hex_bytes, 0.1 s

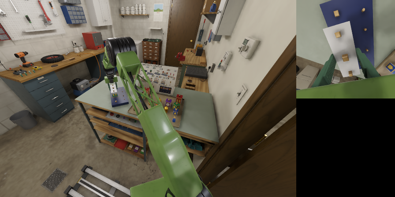R -348 583 902, 0 100 0, 94 0 33, 56. Base. Head -14 38. Camera 691, 0 61 79, 100 0 0

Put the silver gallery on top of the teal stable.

7FF800805800800800593800800800800800
